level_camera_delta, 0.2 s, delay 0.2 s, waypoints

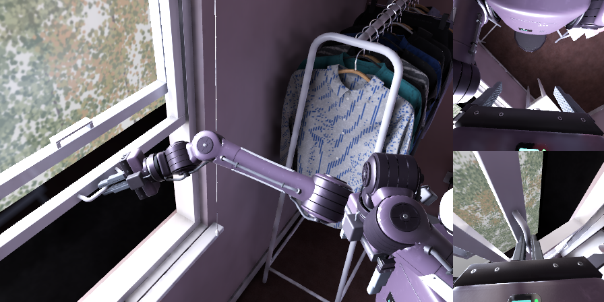R -288 706 699, -91 40 -8, 40 87 -28, 10. L 253 621 437, 0 100 0, 17 0 -98, 110. Camera 2074, 1 64 77, 100 -1 0

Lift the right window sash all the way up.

R500472501500499503490 L502500500500500500500
